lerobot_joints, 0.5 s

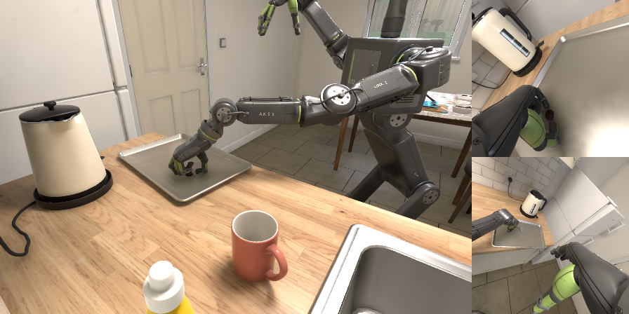R joints 138 16 -91 92 -80 91 -105, 426 5 1293, 0 0 -100, 100 0 0, 96, tips 15 -12 123, 21 106 124, 4 106 125, -13 107 122, -28 104 102. L joints 73 12 -44 25 41 -54 8, 744 236 909, 0 0 -100, -100 0 0, 18, tips 17 -24 106, 17 -70 107, 6 -44 75, -10 -41 66, -21 -40 59. Torso joints 437. Camera 704 893 1294, -13 -88 -45, -99 15 0
{"right_j1.pos": 137.7, "right_j2.pos": 16.2, "right_j3.pos": -91.4, "right_j4.pos": 91.6, "right_j5.pos": -79.8, "right_j6.pos": 91.3, "right_j7.pos": -104.7, "right_grip.pos": 100, "right_thumb_x.pos": 14.9, "right_thumb_y.pos": -12.0, "right_thumb_z.pos": 123.1, "right_index_x.pos": 21.1, "right_index_y.pos": 105.6, "right_index_z.pos": 124.2, "right_middle_x.pos": 3.9, "right_middle_y.pos": 106.3, "right_middle_z.pos": 125.3, "right_ring_x.pos": -12.6, "right_ring_y.pos": 106.7, "right_ring_z.pos": 121.6, "right_little_x.pos": -28.2, "right_little_y.pos": 104.3, "right_little_z.pos": 102.2, "left_j1.pos": 72.9, "left_j2.pos": 11.6, "left_j3.pos": -44.3, "left_j4.pos": 25.3, "left_j5.pos": 40.6, "left_j6.pos": -53.8, "left_j7.pos": 7.9, "left_grip.pos": 18, "left_thumb_x.pos": 17.2, "left_thumb_y.pos": -24.0, "left_thumb_z.pos": 106.0, "left_index_x.pos": 17.2, "left_index_y.pos": -69.6, "left_index_z.pos": 106.9, "left_middle_x.pos": 6.2, "left_middle_y.pos": -43.7, "left_middle_z.pos": 74.6, "left_ring_x.pos": -9.7, "left_ring_y.pos": -40.6, "left_ring_z.pos": 65.9, "left_little_x.pos": -20.8, "left_little_y.pos": -39.5, "left_little_z.pos": 59.4, "t1.pos": 437.1}

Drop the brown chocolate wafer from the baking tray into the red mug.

{"right_j1.pos": 137.7, "right_j2.pos": 16.2, "right_j3.pos": -91.4, "right_j4.pos": 91.5, "right_j5.pos": -79.8, "right_j6.pos": 91.3, "right_j7.pos": -104.7, "right_grip.pos": 100, "right_thumb_x.pos": 14.9, "right_thumb_y.pos": -12.0, "right_thumb_z.pos": 123.1, "right_index_x.pos": 21.1, "right_index_y.pos": 105.6, "right_index_z.pos": 124.3, "right_middle_x.pos": 3.9, "right_middle_y.pos": 106.3, "right_middle_z.pos": 125.3, "right_ring_x.pos": -12.6, "right_ring_y.pos": 106.7, "right_ring_z.pos": 121.6, "right_little_x.pos": -28.2, "right_little_y.pos": 104.3, "right_little_z.pos": 102.2, "left_j1.pos": 73.0, "left_j2.pos": 11.3, "left_j3.pos": -44.2, "left_j4.pos": 24.5, "left_j5.pos": 40.7, "left_j6.pos": -53.6, "left_j7.pos": 7.5, "left_grip.pos": 11, "left_thumb_x.pos": 17.2, "left_thumb_y.pos": -29.0, "left_thumb_z.pos": 106.0, "left_index_x.pos": 17.4, "left_index_y.pos": -65.0, "left_index_z.pos": 107.9, "left_middle_x.pos": 6.2, "left_middle_y.pos": -43.7, "left_middle_z.pos": 74.7, "left_ring_x.pos": -9.7, "left_ring_y.pos": -40.7, "left_ring_z.pos": 66.1, "left_little_x.pos": -21.4, "left_little_y.pos": -39.5, "left_little_z.pos": 59.8, "t1.pos": 437.0}
